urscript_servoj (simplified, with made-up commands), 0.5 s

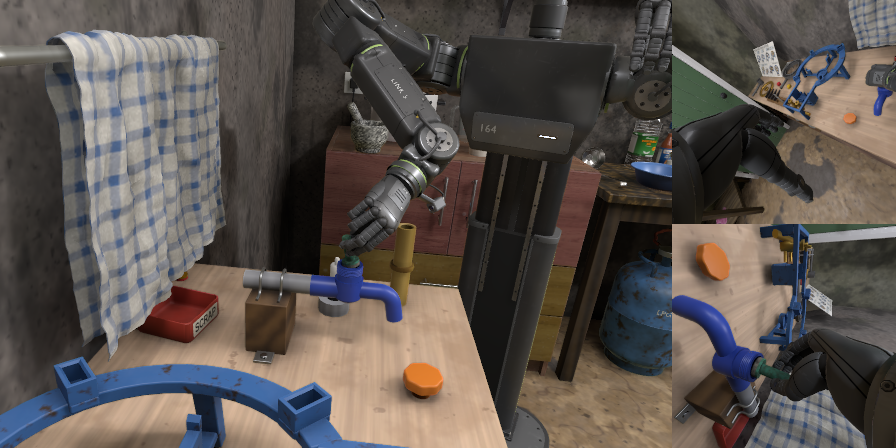R joints 110 19 -135 107 39 -72 65, 580 -144 1026, 33 -66 -68, 89 46 -1, 9, tips 13 27 104, 20 49 105, 5 48 105, -8 34 54, -18 33 49. L joints -10 135 46 125 110 -66 64, 411 168 1307, 0 0 -100, -100 0 0, 81, tips 13 10 103, 18 -89 104, 3 -89 105, -11 -90 102, -24 -88 86. Torso joints 800. Base. Camera 1178 146 1315, -82 -43 -36, -49 87 6
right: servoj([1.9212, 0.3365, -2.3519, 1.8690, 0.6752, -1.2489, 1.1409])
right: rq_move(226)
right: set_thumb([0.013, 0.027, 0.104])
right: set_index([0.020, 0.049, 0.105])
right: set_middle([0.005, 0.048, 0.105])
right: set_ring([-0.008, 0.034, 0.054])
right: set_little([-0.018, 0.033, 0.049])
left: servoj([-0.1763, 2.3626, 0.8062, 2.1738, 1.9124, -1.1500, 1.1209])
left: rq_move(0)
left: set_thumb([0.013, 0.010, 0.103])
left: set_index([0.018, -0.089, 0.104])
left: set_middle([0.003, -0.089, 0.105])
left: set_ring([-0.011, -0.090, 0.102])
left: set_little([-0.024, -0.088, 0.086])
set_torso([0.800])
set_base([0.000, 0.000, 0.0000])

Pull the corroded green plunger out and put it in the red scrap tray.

right: servoj([1.9408, 0.3449, -2.3432, 1.8815, 0.6901, -1.2519, 1.1272])
right: rq_move(255)
right: set_thumb([0.014, 0.041, 0.099])
right: set_index([0.019, 0.043, 0.103])
right: set_middle([0.005, 0.040, 0.101])
right: set_ring([-0.008, 0.034, 0.051])
right: set_little([-0.017, 0.034, 0.046])
left: servoj([-0.1737, 2.3608, 0.8063, 2.1763, 1.9126, -1.1510, 1.1218])
set_base([0.000, 0.000, 0.0003])
